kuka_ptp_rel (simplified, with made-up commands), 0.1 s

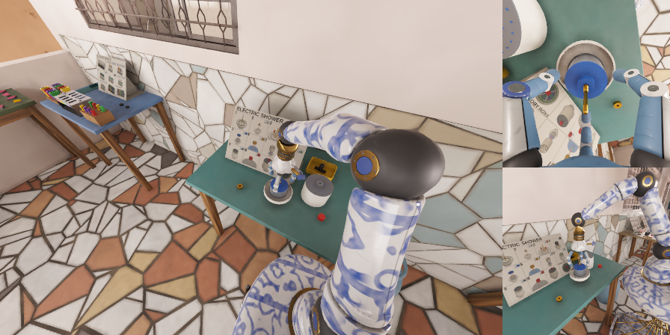R joints -11 24 19 102 -10 56 -80, 466 202 954, 0 0 -100, -41 91 0, 89, tips 0 -52 146, 46 26 146, -46 26 146. Torso joints 506. Base. Camera 14 177 1528, 63 22 -75, 33 -94 0

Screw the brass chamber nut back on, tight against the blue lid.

PTP_REL {A1 0.42, A2 -0.69, A3 0.52, A4 -0.50, A5 0.14, A6 1.14, A7 -1.60}
GRIP(84.9)
SET_thumb({thumb_x 0.0, thumb_y 2.4, thumb_z 0.0})
SET_index({index_x -3.5, index_y -2.3, index_z 0.0})
SET_middle({middle_x 2.7, middle_y -2.0, middle_z 0.0})
